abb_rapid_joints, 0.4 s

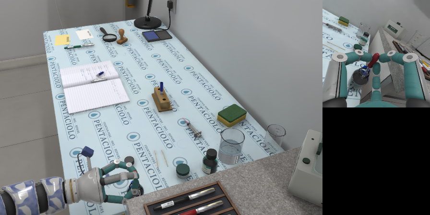R joints -65 -8 -2 20 65 19 38, 467 8 109, 98 22 -4, 22 -98 0, 15, tips 0 -18 133, 12 7 133, -11 7 132. Torso joints 801. Camera 484 -490 723, 7 79 -62, 100 -8 0
MoveAbsJ [-64.6,-8.1,-2.2,20.3,64.8,19.5,38.4], vmax, fine, tool0;
g_MoveTo 14.7;
Set_thumb [0.0,-18.4,132.8];
Set_index [12.5,7.4,132.7];
Set_middle [-11.2,7.1,132.3];
Set_torso [800.6];

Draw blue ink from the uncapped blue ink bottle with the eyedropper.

MoveAbsJ [-61.7,-9.1,-3.1,22.6,64.7,17.7,32.6], vmax, fine, tool0;
g_MoveTo 13.6;
Set_thumb [0.0,-17.5,132.5];
Set_index [12.4,6.8,132.7];
Set_middle [-11.1,6.7,132.4];
